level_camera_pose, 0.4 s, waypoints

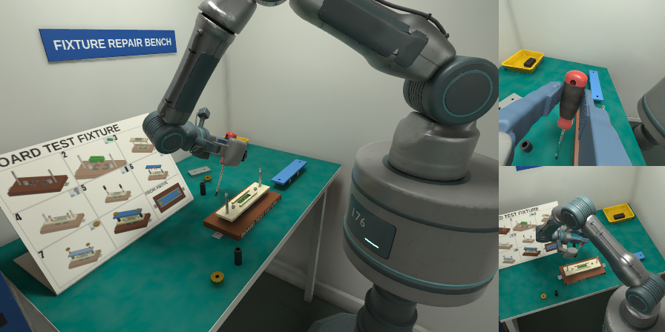R -52 305 770, 56 43 71, 77 6 -64, 33. Base. Camera 483, 0 43 90, 100 0 0
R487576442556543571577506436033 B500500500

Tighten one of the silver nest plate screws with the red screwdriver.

R487581442553537577583500444029
